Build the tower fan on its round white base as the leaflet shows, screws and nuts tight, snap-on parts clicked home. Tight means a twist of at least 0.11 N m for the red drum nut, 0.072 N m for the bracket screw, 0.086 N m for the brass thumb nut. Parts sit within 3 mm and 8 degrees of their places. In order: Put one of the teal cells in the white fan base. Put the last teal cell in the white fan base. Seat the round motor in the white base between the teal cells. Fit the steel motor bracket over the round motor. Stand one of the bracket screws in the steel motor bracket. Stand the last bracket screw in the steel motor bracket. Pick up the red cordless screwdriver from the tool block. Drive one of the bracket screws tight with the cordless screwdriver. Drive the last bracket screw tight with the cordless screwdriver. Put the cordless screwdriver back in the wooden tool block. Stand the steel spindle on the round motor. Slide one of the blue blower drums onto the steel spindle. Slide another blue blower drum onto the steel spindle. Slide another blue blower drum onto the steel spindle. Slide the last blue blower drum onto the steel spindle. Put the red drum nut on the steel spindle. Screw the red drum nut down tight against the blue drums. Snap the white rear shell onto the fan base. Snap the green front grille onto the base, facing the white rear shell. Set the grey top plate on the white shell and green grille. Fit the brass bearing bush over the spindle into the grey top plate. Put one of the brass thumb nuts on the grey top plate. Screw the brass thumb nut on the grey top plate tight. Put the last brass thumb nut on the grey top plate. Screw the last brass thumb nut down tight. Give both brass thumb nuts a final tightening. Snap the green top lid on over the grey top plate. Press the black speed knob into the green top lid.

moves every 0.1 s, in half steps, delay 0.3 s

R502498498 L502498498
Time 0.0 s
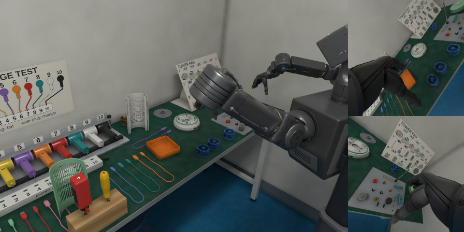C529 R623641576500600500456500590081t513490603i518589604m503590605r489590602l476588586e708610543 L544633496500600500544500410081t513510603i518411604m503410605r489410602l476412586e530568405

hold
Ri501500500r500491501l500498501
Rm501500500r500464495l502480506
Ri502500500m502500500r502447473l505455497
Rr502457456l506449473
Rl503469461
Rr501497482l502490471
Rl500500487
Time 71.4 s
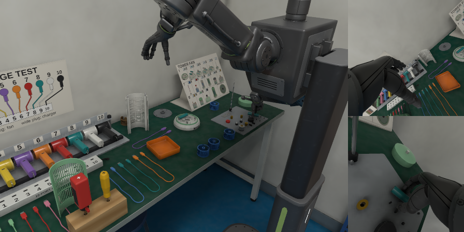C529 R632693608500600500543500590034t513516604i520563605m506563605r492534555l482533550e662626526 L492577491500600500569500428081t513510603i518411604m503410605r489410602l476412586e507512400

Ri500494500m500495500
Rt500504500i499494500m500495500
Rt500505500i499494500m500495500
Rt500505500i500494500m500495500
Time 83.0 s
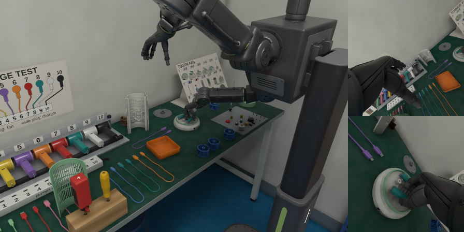C529 R534685576515598515428500570011t512527604i524550605m504551605r492534553l482533548e616624536 L492577490500600500569500428081t513510603i518411604m503410605r489410602l476412586e507512400

hold
R502500498i490482491r500500498l500501498
R502496498
R502490498498498504500t508542474i490481490m497479488r500501498
R504486500491498509500
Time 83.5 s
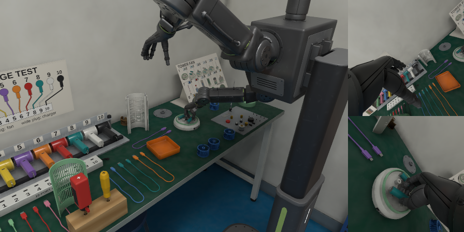C529 R534685576515598515428500570011t512527604i526549605m507551605r492534550l482533545e616624536 L492577490500600500569500428081t513510603i518411604m503410605r489410602l476412586e507512400

R506484501484500516500
R508488503477500521500
R507490505475500523500
R505492505480500518500
hold
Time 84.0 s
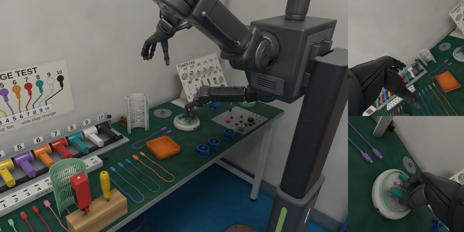C529 R534683576511599511428500569011t512527604i523550605m505551605r492534548l482534544e618624537 L492577490500600500569500428081t513510603i518411604m503410605r489410602l476412586e507512400

Rt509542473i493479489r500501499l500501499
hold
R502498498500500502500
hold
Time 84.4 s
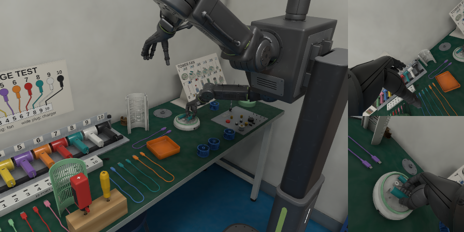C529 R534682576501600500428501569011t512527604i523550605m505551605r492534548l482534544e622624538 L492577490500600500569500428081t513510603i518411604m503410605r489410602l476412586e507512400

hold
R502498500
hold
hold
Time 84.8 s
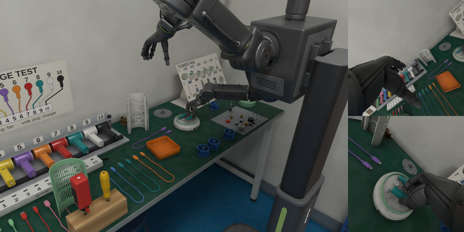C529 R534682576500600499428501569011t514527604i521551605m505550605r492535547l482535543e622624538 L492577490500600500569500428081t513510603i518411604m503410605r489410602l476412586e507512400

R502502500500496500500
R502506500500494500500
R502510500
R504510500
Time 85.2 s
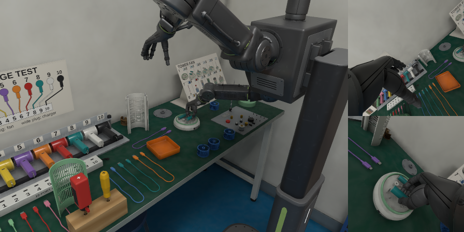C529 R534682576500600499428501569011t514527604i521551605m505550605r492535547l482535543e622624538 L492577490500600500569500428081t513510603i518411604m503410605r489410602l476412586e507512400

R504508500
hold
hold
hold
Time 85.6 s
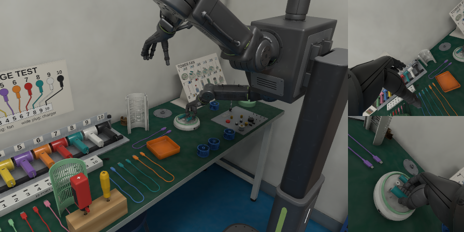C529 R534684577500600499426501568011t514527604i521551605m505550605r492535547l482535543e622624539 L492577490500600500569500428081t513510603i518411604m503410605r489410602l476412586e507512400

hold
R504500500
hold
Rt506541474r499501499
hold
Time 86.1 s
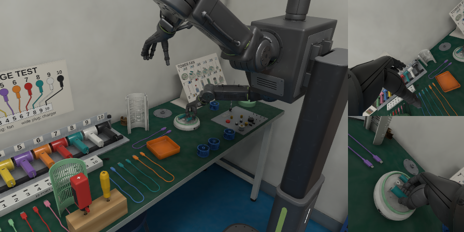C529 R534684577500600499426501568011t514527604i521551605m505550605r492535547l482535543e622624539 L492577490500600500569500428081t513510603i518411604m503410605r489410602l476412586e507512400

R502498500
hold
hold
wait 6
R504504500
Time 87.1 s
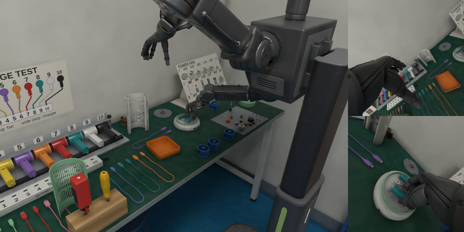C529 R534684577500600499426501568011t514527604i521551605m505550605r491536547l482535543e622624539 L492577490500600500569500428081t513510603i518411604m503410605r489410602l476412586e507512400

R504508500
R504510500
R504512500
R504514500
R504516500
R504518500
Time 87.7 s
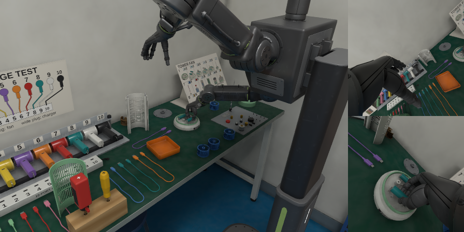C529 R534685577500600499426500568011t514527604i521551605m505550605r491536547l482535543e622624539 L492577490500600500569500428081t513510603i518411604m503410605r489410602l476412586e507512400

R504518500t505541475
hold
hold
hold
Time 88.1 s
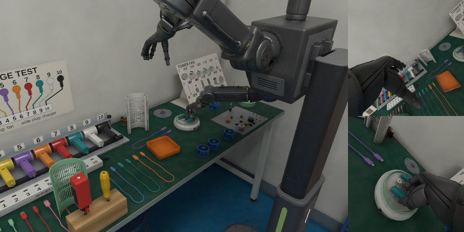C529 R534686577500600499426500568011t514526605i521551605m505550605r491536547l482535543e621624538 L492577490500600500569500428081t513510603i518411604m503410605r489410602l476412586e507512401

hold
R504506500
R504502500
R504496500
R504492500
R504490500t504542474i495478489
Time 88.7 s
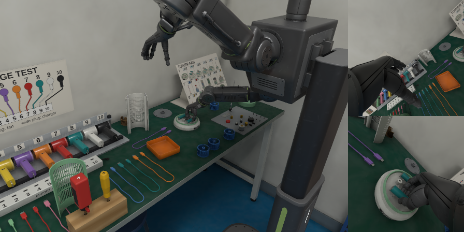C529 R534687577500600499426500568011t514526605i521551605m505550604r491536547l482535543e621624538 L492577490500600500569500428081t513510603i518411604m503410605r489410602l476412586e507512401

hold
hold
hold
R502496500
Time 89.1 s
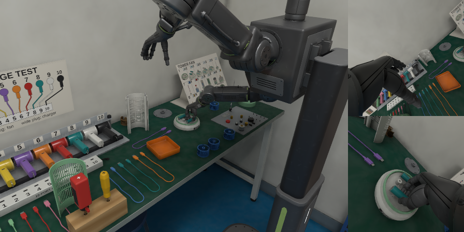C529 R534686577501600499426501568011t513527604i520551605m505550605r491536547l482535543e622624538 L492577491500600500569500428081t513510603i518411604m503410605r489410602l476412586e507512400

R502498500
Rt505541475i498479490m499480487
hold
hold
R502498500
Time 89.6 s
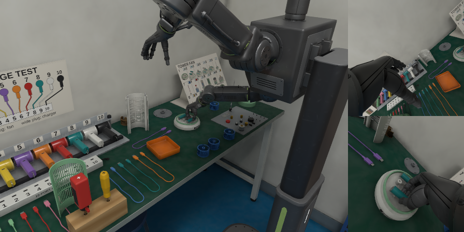C529 R535686577500600499426501568011t513527604i519551605m505550605r491536547l482535543e622624538 L492577491500600500569500428081t513510603i518411604m503410605r489410602l476412586e507512400

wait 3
Rt504537480i500482492m499482490
Rt501517494i500493497m500492496
Rt500499500i499500500m499500500
Ri499501500m499501500
Rt500499499i499502500m500502500
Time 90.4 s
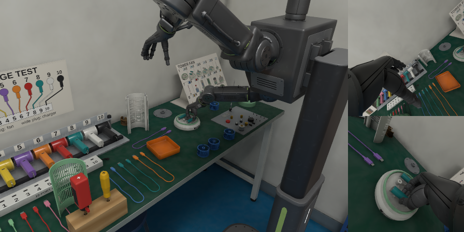C529 R535686577500600499426501567011t512527604i517550605m505550605r491536547l482535543e622624538 L492577490500600500569500428081t513510603i518411604m503410605r489410602l476412586e507512400

Rt500499499i500502500m500502500
Rt500497499i500505500m500504500r500500501
Rt500493500i501508500m500507500l500499501
Rt500495500i502506500r500498505l500498505
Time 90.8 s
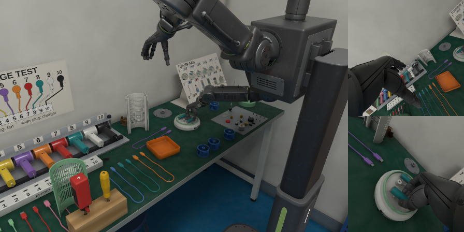C529 R534686577500600499426501568016t512523604i516552605m505552605r491536547l482535543e622624538 L492577490500600500569500428081t513510603i518411604m503410605r489410602l476412586e507512400

Rt500498500i503503500r500499503l500499503
Rr500499505
Rr500499504l501499502
Rr500499504l501499503
